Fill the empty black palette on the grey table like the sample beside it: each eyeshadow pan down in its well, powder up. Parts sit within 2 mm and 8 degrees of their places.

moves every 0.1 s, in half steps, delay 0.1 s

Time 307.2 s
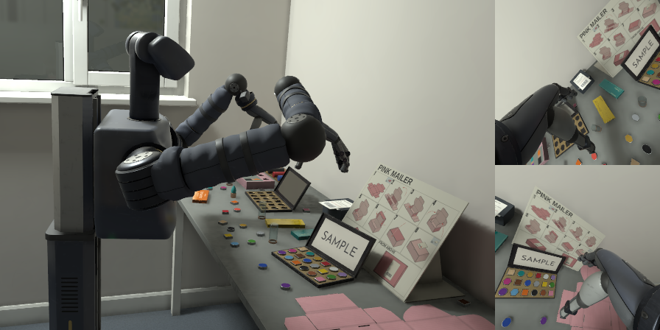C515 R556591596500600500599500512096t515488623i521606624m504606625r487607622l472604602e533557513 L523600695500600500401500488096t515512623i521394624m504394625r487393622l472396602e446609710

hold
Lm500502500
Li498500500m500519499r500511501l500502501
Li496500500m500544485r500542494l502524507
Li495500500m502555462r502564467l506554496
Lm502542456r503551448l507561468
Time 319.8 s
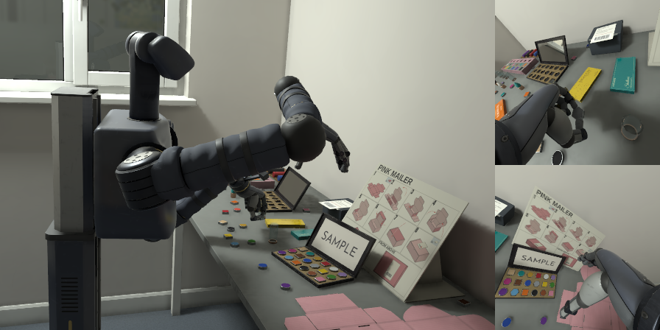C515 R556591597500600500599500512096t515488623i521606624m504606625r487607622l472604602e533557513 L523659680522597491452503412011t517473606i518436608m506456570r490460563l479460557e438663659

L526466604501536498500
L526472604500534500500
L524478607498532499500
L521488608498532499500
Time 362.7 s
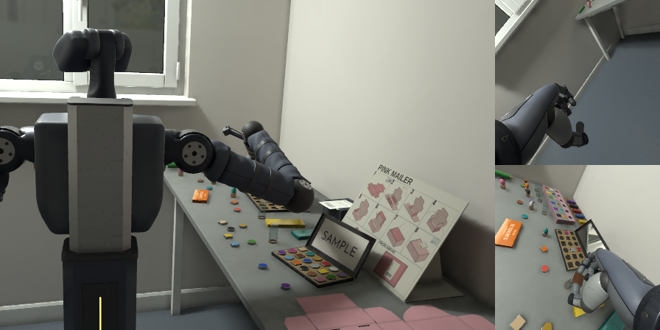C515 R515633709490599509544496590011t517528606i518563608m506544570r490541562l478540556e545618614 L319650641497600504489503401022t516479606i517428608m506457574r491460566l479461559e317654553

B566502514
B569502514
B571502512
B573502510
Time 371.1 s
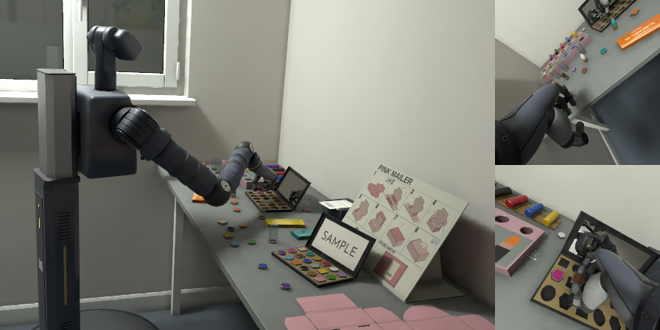C515 R530664771497597524597496526011t517528606i518563608m506544570r490541562l478540556e486638676 L413651815502600504403503475022t516479606i517428608m506457574r491460566l479461559e331654787

hold
hold
hold
hold
hold
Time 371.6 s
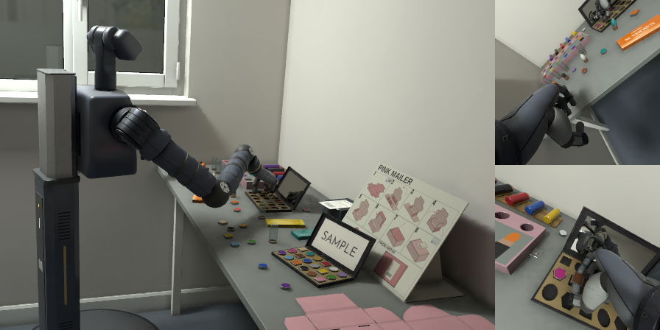C515 R530666771497597524597496526011t517528606i518563608m506544570r490541562l478540556e485639676 L413650814502600504403503475022t516479606i517428608m506457574r491460566l479461559e332654787

R500500500
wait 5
R497502500
R496506499
R497508500
R500508500
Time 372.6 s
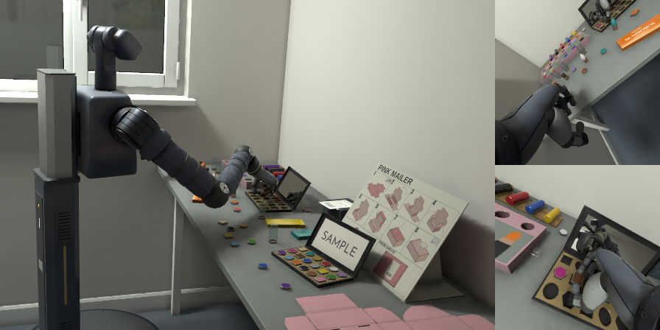C515 R530667771497597524597496526011t517528606i518563608m506544570r490541562l478540556e485640676 L413651814502600504403503475022t516479606i517428608m506457574r491460566l479461559e332654787

hold
hold
hold
Ri500499500
Ri500499500
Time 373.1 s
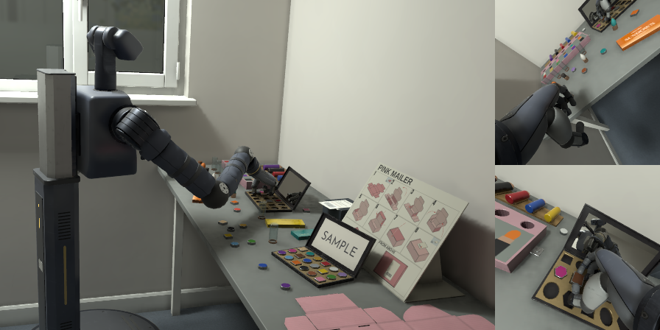C515 R530668771497597524597496526011t517528606i518563608m506544570r490541562l478540556e485640676 L413650814502600504403503475022t516479606i517428608m506457574r491460566l479461559e332654787

Rt500498500i500502500
Rt500497500i500503499
Rt500495501i500504499
Rt499496500i499506500m500500501r500500501l500500501
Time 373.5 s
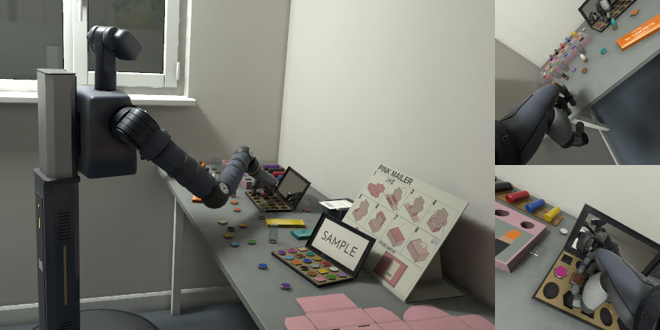C515 R530668771497597524597496526014t517526606i518566608m506544570r490541562l478540556e485640676 L413650814502600504403503475022t516479606i517428608m506457574r491460566l479461559e332654787

Rm500500503r500500502l500500502
hold
R500498500m500500503r500500502
R500496500r500500502l501500501
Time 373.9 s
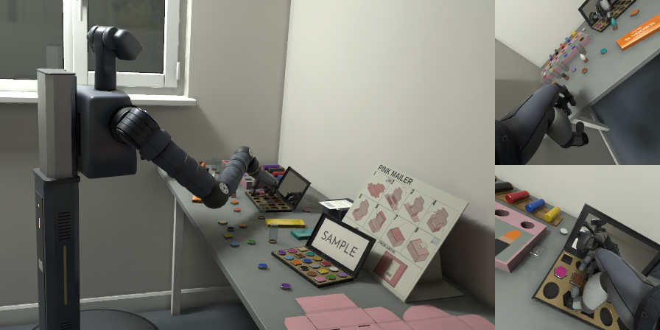C515 R530668771497597524597496526020t516522606i517571608m506544573r490541564l478540558e485640676 L413650814502600504403503475022t516479606i517428608m506457574r491460566l479461559e332654787

R500492500
R498486499l501500501
R497476492500498500500
R494468476500494500500
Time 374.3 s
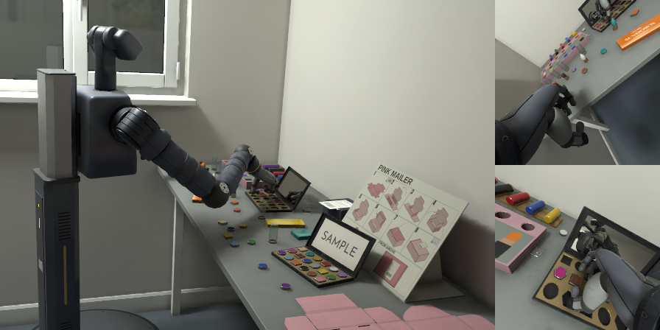C515 R529666770497597524597496526020t516522606i517571608m506544574r490541566l479539559e485640676 L413651814502600504403503475022t516479606i517428608m506457574r491460566l479461559e332654787

R489468454497488500500
R482478429496480499500
R478486409496472499500
R475486400494468498500e513492387
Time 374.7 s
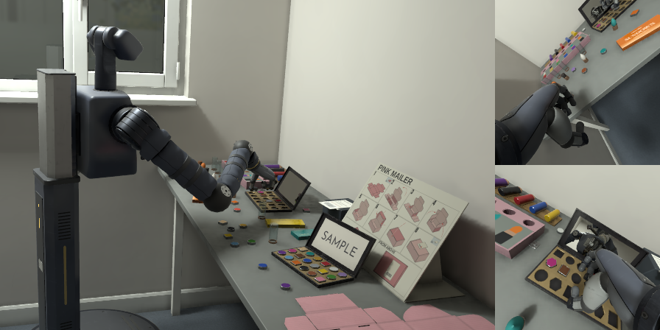C515 R526660759496598522593496536020t516522606i517571608m506544574r490541566l479539559e487640667 L413651815502600504403503475022t516479606i517428608m506457574r491460566l479461559e332654787

R477482398494468498500e511480386
R478478400494466498500
R480476398496466499500
R480476398496466499500
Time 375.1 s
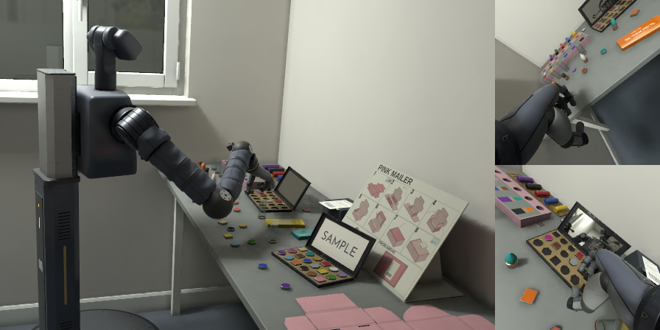C515 R521656737494598517581495558020t516522606i517571608m506544574r490541566l479539559e489637643 L413650814502600504403503475022t516479606i517428608m506457574r491460566l479461559e332654787

R481478396494468498500
R481482396494468498500
R482488395495470496500
R481492394497472497500
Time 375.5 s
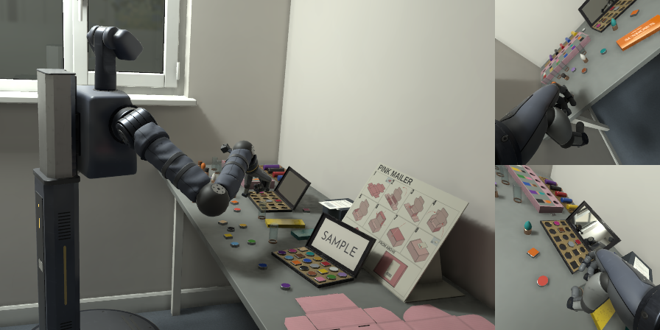C515 R517652715493599511566496575020t516522606i517571608m506544574r490541566l479539559e486626618 L413651814502600504403503475022t516479606i517428608m506457574r491460566l479461559e332654787

R481498396497474497500
R481502402497476497500
R483506406498478496500
R482510408498480496500e471294467
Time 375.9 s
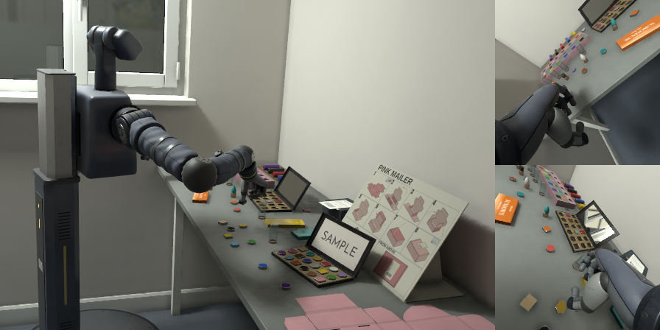C515 R512652693494600508550496586020t516522606i517571608m506544574r490541566l479539559e477602595 L413650814502600504403503475022t516479606i517428608m506457574r491460566l479461559e332654787

R483510406497482497500e467328490
R488510403497482495500e454394486
R488512403497482495500e444450476
R484514399498480496500
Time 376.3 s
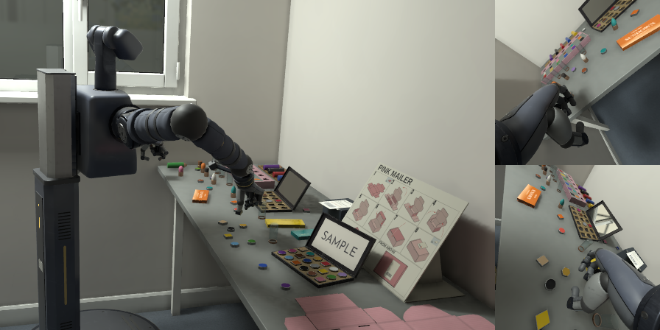C515 R509654673497600505537497593020t516522606i517571608m506544574r490541566l479539559e469567590 L413651815502600504403503475022t516479606i517428608m506457574r491460566l479461559e331654787

R482514395498478496500
R481518396498476496500
R481524402498474496500
R488538429500480497500
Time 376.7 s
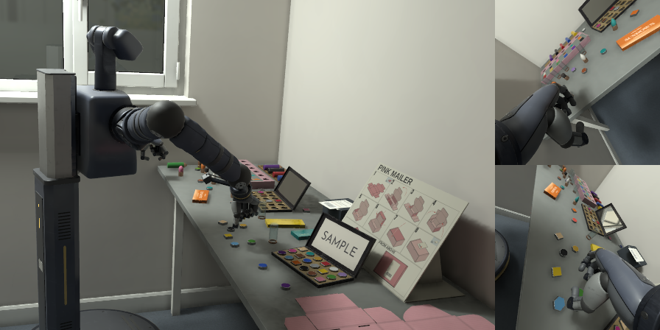C515 R505658651500600504523496597020t516522606i517571608m506544574r490541566l479539559e455564584 L413650814502600504403503475022t516479606i517428608m506457574r491460566l479461559e332654787

R493550459498488499500
R496544483
R498528496
R499512502
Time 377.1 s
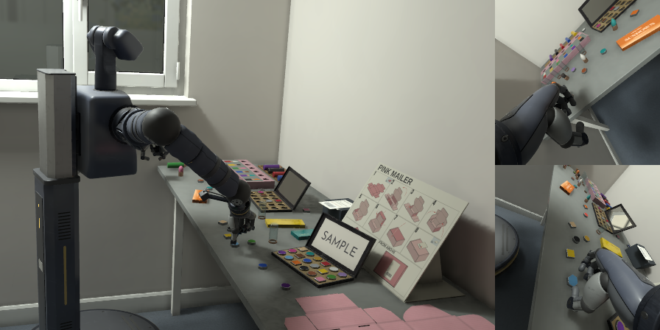C515 R504666643501600504515496599020t516522606i517571608m506544574r490541566l479539559e453569582 L413650814502600504403503475022t516479606i517428608m506457574r491460566l479461559e332654787

hold
hold
hold
hold
R503512500t501505500i501495500
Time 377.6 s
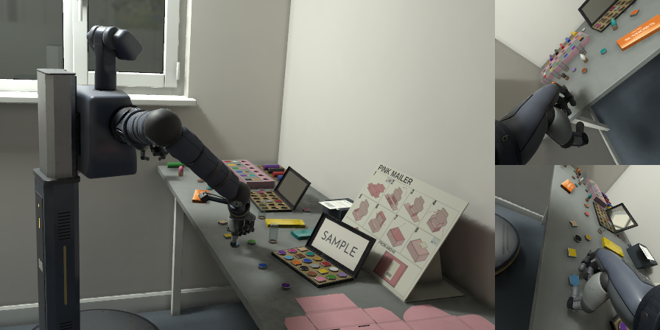C515 R504667643501600503515497599020t516522606i517571608m506544574r490541566l479539559e454569582 L413650814502600504403503475022t516479606i517428608m506457574r491460566l479461559e332654787

R503524500
R503522500i501495500
R502512501t500502500i500495500
Ri500495500
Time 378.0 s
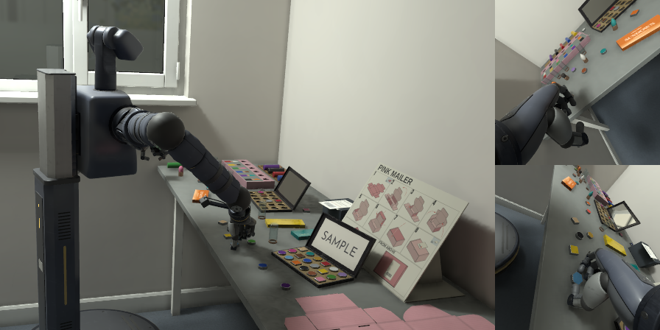C515 R504671643501600503515497599013t517527606i518566608m506544574r490541566l479539559e456571582 L413650814502600504403503475022t516479606i517428608m506457574r491460566l479461559e332654787

Rt500498500i500499500
Rt500499499i500499499m500500499r500500499l500500499
Ri500500499m500500498r500500498l500500498
Rt500502500i500497499m500500497r500500497
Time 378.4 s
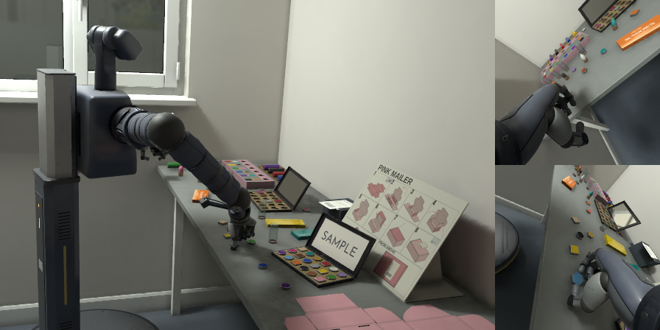C515 R504671643501600503515497599013t517526606i518564608m506543573r490541565l479539559e456572582 L413650814502600504403503475022t516479606i517428608m506457574r491460566l479461559e332654787

Rl500500498
R500498500m500500498
R500488500
R499476504t500501499
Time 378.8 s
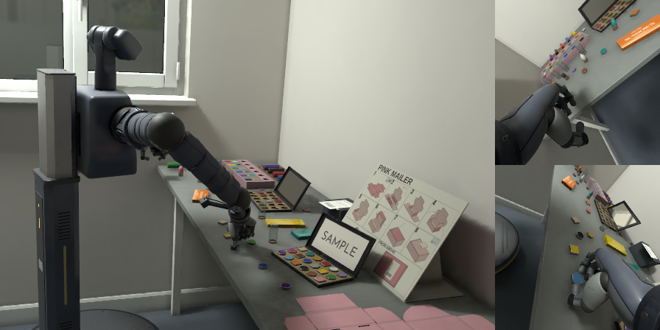C515 R504671643501600503515497599012t517527607i518564608m506543570r490540563l479540557e456572582 L413650814502600504403503475022t516479606i517428608m506457574r491460566l479461559e332654787

R502466525
R504462551502502501500r500500499
R509470579
R510480599500502500500
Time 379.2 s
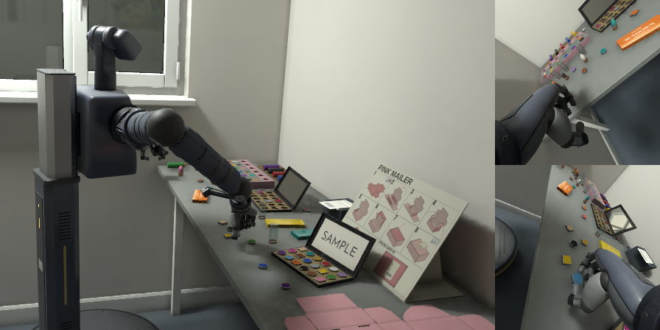C515 R505664650500600503516497599012t517527606i518564608m506543570r490540562l479539556e456569582 L413650814502600504403503475022t516479606i517428608m506457574r491460566l479461559e332654787

R512484608500504500500
R512482608
R512480608
R512480608501504498500
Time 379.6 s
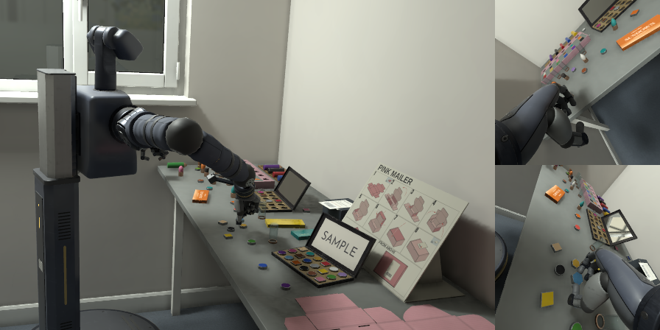C515 R508660673500600503517497598012t517527606i518564608m506543570r490540562l479539556e467575587 L413650814502600504403503475022t516479606i517428608m506457574r491460566l479461559e332654787

R514480607
R515480605
R517482607500502500500
R515488608
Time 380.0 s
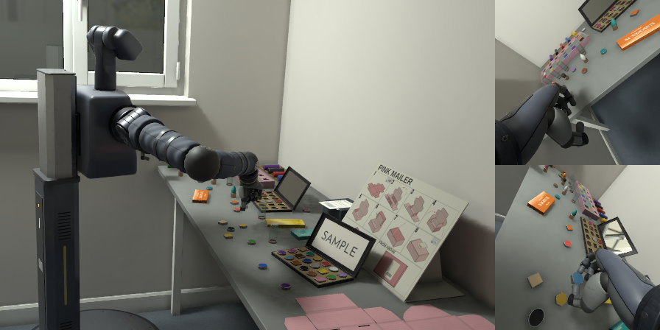C515 R511656696501600503519496598012t517527606i518564608m506543570r490540562l479539556e479594595 L413650814502600504403503475022t516479606i517428608m506457574r491460566l479461559e332654787

R515494608500502500500
R515500608
R514506610501502498500
R514510610501504498500
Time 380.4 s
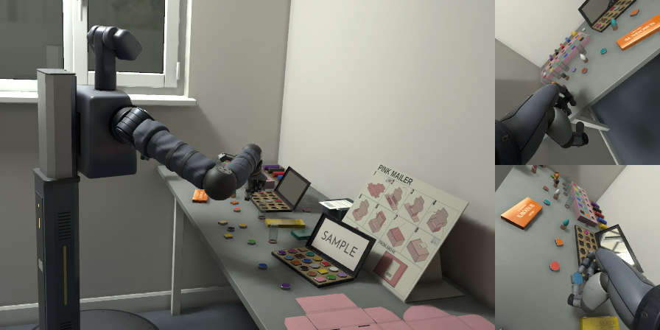C515 R515655719500600503520497598012t517527606i518564608m506543570r490540562l479539556e490612614 L413650814502600505403503475022t516479606i517428608m506457574r491460566l479461559e332654787

R514510607
R514510607501502498500
R514510607501504498500
R514508607500506500500
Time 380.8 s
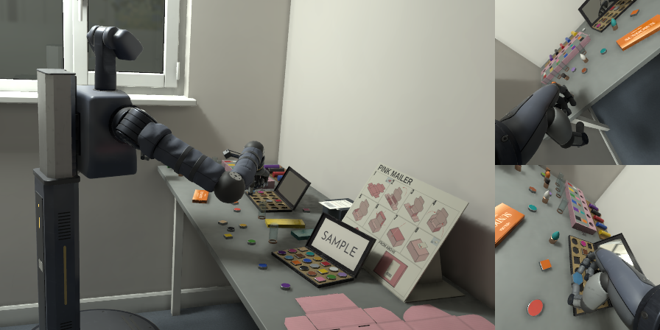C515 R518658742500600504522496597012t517527606i518564608m506543570r490540562l479539556e497622637 L413650814502600505403503475022t516479606i517428608m506457574r491460566l479461559e332654787

R512506608498506499500
R512510603500508497500
R509526576
R505540544501504498500
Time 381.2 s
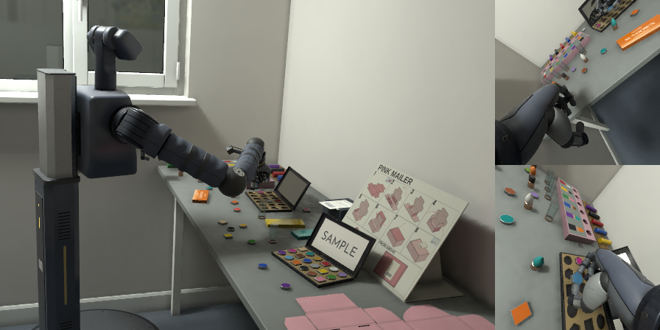C515 R521660765501600503527497596012t517527606i518564608m506543570r490540562l479539556e498624661 L413651815502600504403503475022t516479606i517428608m506457574r491460566l479461559e332654787

R504536517
R502524504
R500512497
hold
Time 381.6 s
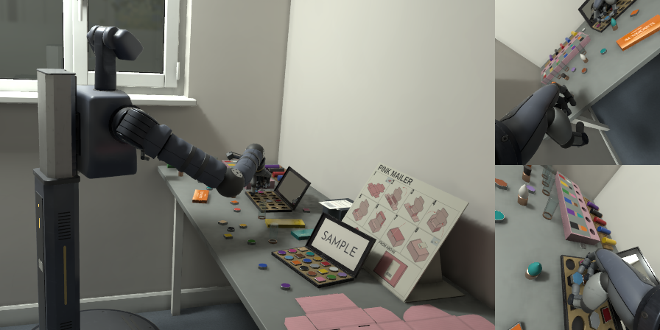C515 R521666768501600503528497596012t517527606i518564608m506543570r490540562l479539556e496626667 L413650814502600504403503475022t516479606i517428608m506457574r491460566l479461559e332654787

hold
hold
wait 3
R502506501
R502512501
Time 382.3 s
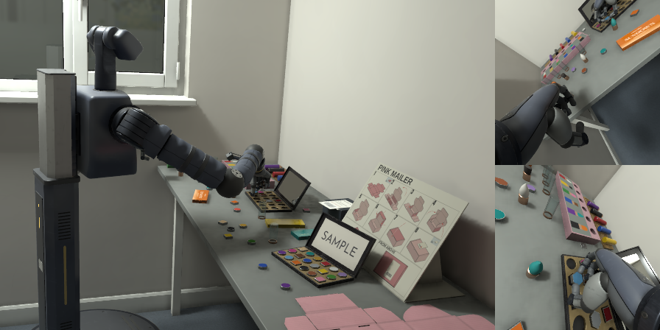C515 R521666768501600503528497596012t517527606i518564608m506543570r490540562l479539556e496627666 L413651814502600504403503475022t516479606i517428608m506457574r491460566l479461559e332654787

R500510500500498500500
hold
hold
Ri500499500
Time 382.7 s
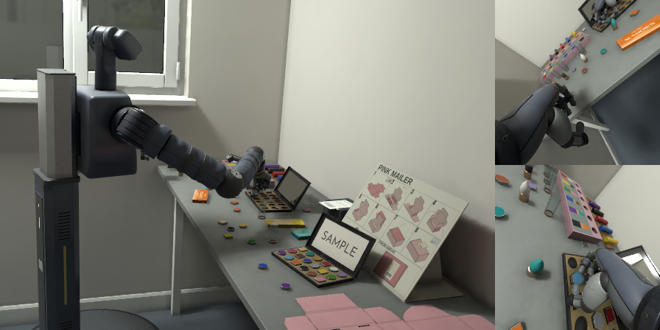C515 R521668768501600503527497596012t517527606i518564608m506543570r490540562l479539556e496627666 L413651814502600504403503475022t516479606i517428608m506457574r491460566l479461559e332654787

hold
Rt500499500i500501500
R500500500t500497500i500502499
Rt500496500i500503499
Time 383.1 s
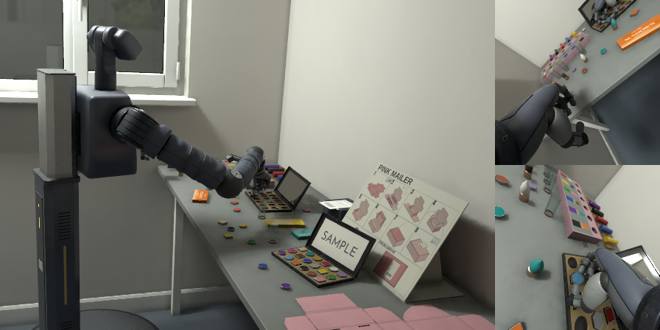C515 R521668768501600503527497596012t517527606i517564608m506543570r490540562l479539556e496627666 L413651814502600504403503475022t516479606i517428608m506457574r491460566l479461559e332654787

Rt499495500i499504500
Rt499498500i499505500m500500502r500500502l500500501
Rm500500503l500500502
Rm500500503r500500502
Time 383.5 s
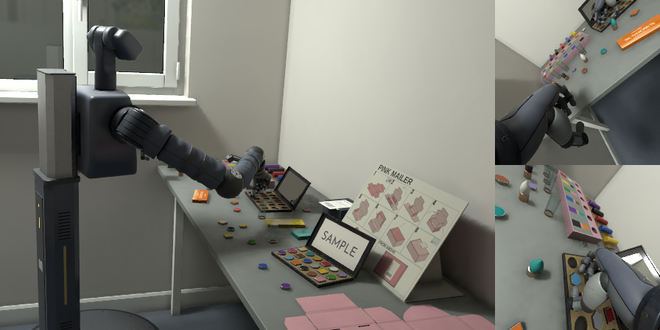C515 R521668768501600503527497596019t516522606i517569608m506543570r490540562l479539556e496627666 L413650814502600504403503475022t516479606i517428608m506457574r491460566l479461559e332654787

R500498500m500500502r500500502l500500502
R500494500r500500502
R500488500t501500500m500500501
R500482497
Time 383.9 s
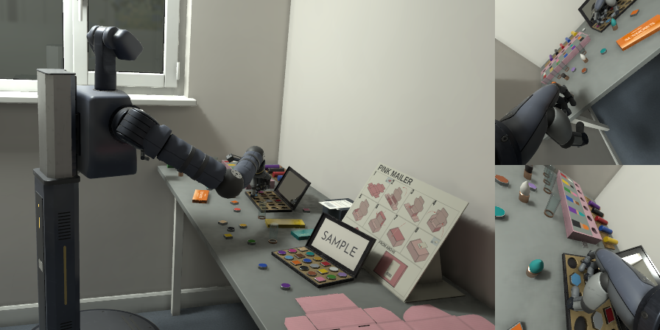C515 R521668768501600503527497596020t516522606i517571608m506543574r490540565l478539559e496627666 L413650814502600504403503475022t516479606i517428608m506457574r491460566l479461559e332654787

R496474483500498500500
R492470464500496500500e511486462
R484480439500492500500e509490434
R480494416502488501500
